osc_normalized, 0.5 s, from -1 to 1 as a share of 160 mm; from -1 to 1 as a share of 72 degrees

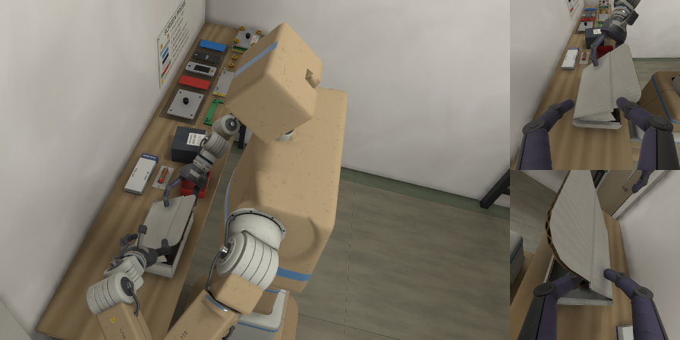R 296 -68 114, 36 74 -57, 85 0 53, 23, tips 0 -19 146, 0 20 146. L 302 111 196, 9 -78 -62, -100 -9 -3, 64, tips 0 41 146, 0 -40 146. Base. Camera 18 675 1242, 4 -65 -76, -97 -21 13

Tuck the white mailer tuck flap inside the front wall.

[0.000, -0.002, 0.000, 0.000, 0.000, 0.000, 0.88, 0.000, 0.010, -0.003, 0.000, -0.009, -0.006, -0.073, -0.656, -0.018, -0.002, 0.007, 0.004, -0.02, 0.000, 0.000, 0.000, 0.000, 0.000, 0.000, 0.000, 0.000, 0.000]
